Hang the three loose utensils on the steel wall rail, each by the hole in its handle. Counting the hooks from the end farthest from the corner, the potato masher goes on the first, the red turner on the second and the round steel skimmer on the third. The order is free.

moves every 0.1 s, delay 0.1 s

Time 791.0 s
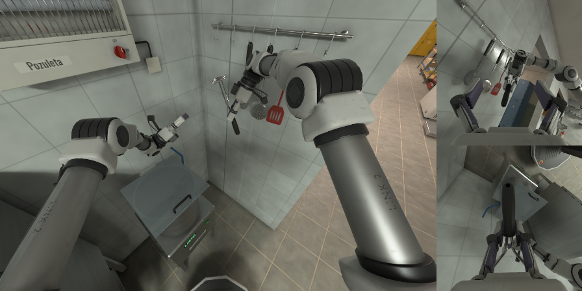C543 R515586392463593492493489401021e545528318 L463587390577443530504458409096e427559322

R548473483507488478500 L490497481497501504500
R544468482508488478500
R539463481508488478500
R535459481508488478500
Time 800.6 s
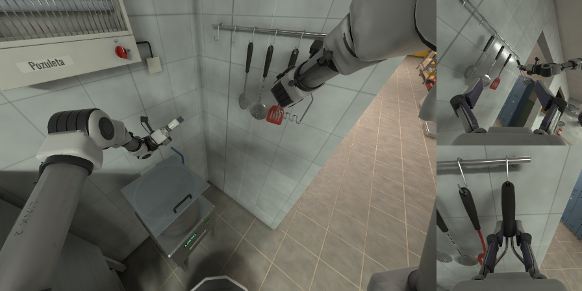C543 R579545386566508575575500434021e547493281 L459586386579448531505455411096e422552321

R510508508510500492500
R509506508510500492500
R509504508510500492500
R510503508511500491500
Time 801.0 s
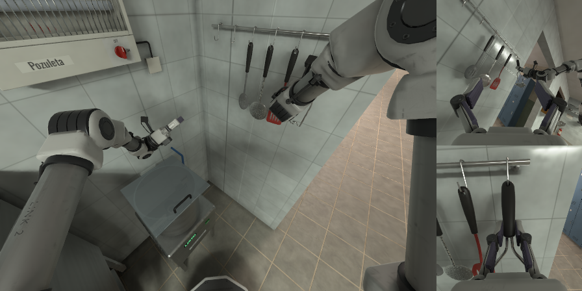C543 R582548389565491575576500435021e549498290 L459587386579448531505455411096e422552320

R510503509512500490500
R511503510513500489500
R511502510513501489500
R511501509513501489500
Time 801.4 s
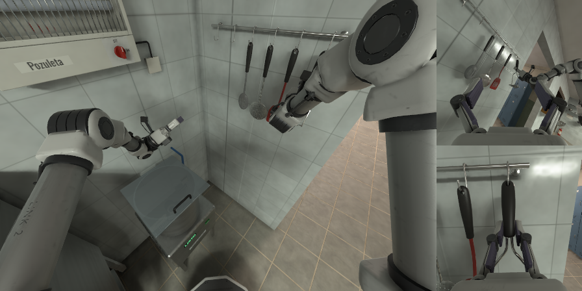C543 R584551392562471573576500435021e554506301 L459586385579448531505455411096e422552320

R510501508513500490500
R508500506511500492500
R506500504508500493500
R503499501504500496500
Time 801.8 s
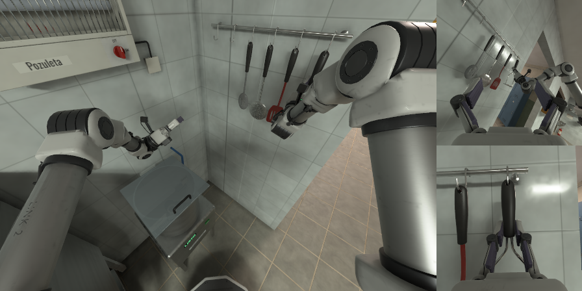C543 R588552396557450565576500434021e561516311 L459587385579448531505455411096e421552319

hold
hold
hold
hold
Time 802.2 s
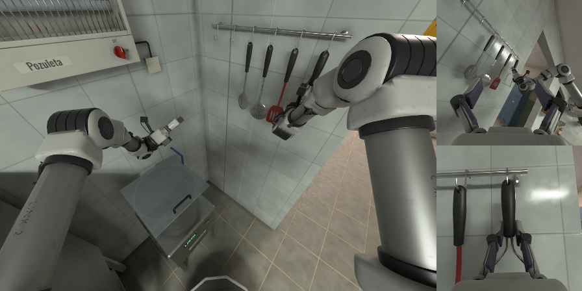C543 R589552397555446564576500435021e563518313 L459586385579448531505455411096e421552320

hold
R499499498
hold
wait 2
R501500500
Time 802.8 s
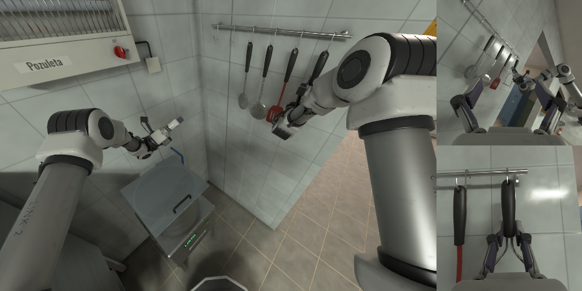C543 R589552397555447564576500435021e563518313 L459586385579448531505455411096e421552320

R502501502
R503502502
hold
hold
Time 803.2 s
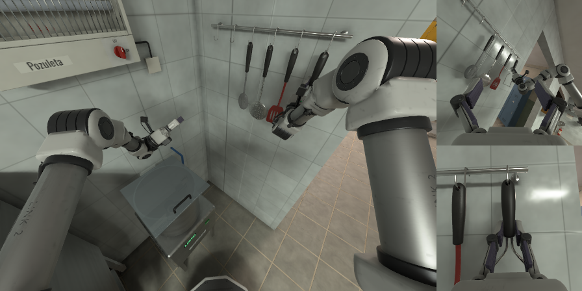C543 R590553398555446564576500434021e564519314 L459586385579448531505455411096e422552320

R499498498
hold
R499498498501500499536
hold
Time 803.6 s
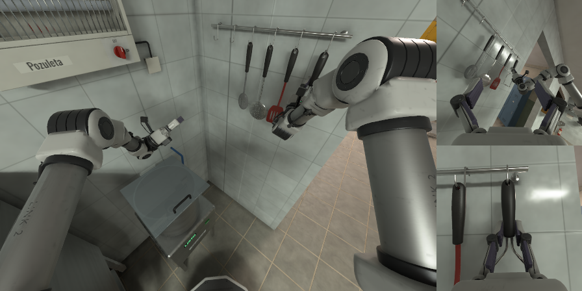C543 R590553398555446564576500434021e564520314 L459586385579448531505455411096e422552320

R500499499500500500500
hold
R500499498
hold
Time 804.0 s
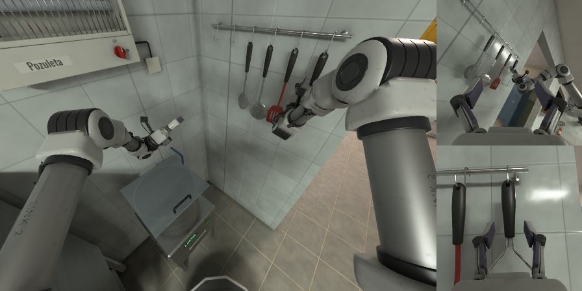C543 R590553398555446564576500434057e564520314 L459586385579448531505455411096e422552320

R495501492
R486506483
R476509473
R471509466500500501500
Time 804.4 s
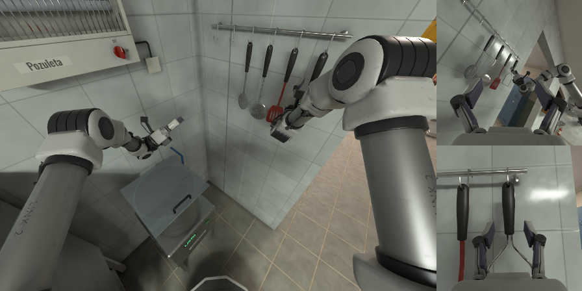C543 R586555394555446564576500435057e561519314 L459586385579448531505455411096e421552320

R471507463499500501500
R477506463499500502500
R488505468
R499506474500501501500
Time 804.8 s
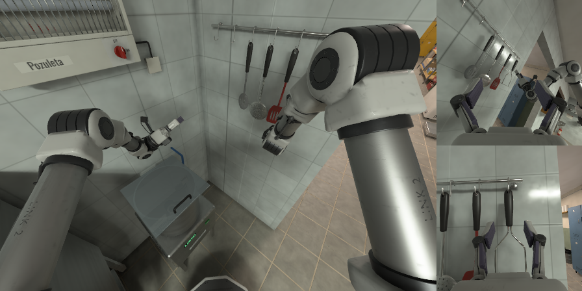C543 R577558381555448565576500435057e549516310 L459586385579448531505455411096e422552320

R505507479501501500500
R507507480502501499500
R505505484502501498500
hold
